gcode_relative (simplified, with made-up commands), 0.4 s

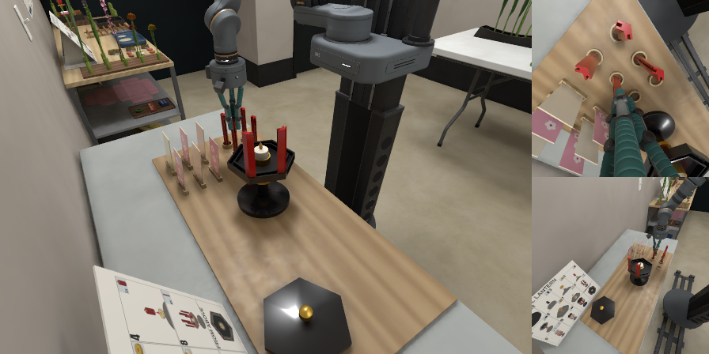R 466 -45 133, 0 1 -100, -100 0 0, 11. Base. Camera 809 723 594, -39 -67 -63, -85 53 -3

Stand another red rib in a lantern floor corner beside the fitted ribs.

G91 G1 X-5.8 Y45.6 Z64.9 A-0.3 B0.0 C-4.0 S0.0
